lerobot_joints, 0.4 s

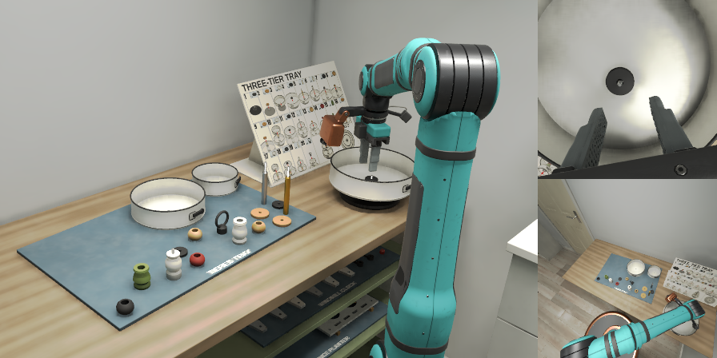R joints -2 -2 113 0 69 -105, 620 17 855, 0 0 -100, -96 -29 0, 47. Camera -835 310 1497, 90 -2 -43, 0 -100 4
{"j1.pos": -1.7, "j2.pos": -1.6, "j3.pos": 112.7, "j4.pos": 0.0, "j5.pos": 68.7, "j6.pos": -105.3, "grip.pos": 42}

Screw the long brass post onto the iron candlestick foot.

{"j1.pos": -12.4, "j2.pos": -6.8, "j3.pos": 112.2, "j4.pos": -0.2, "j5.pos": 74.5, "j6.pos": -104.0, "grip.pos": 26}
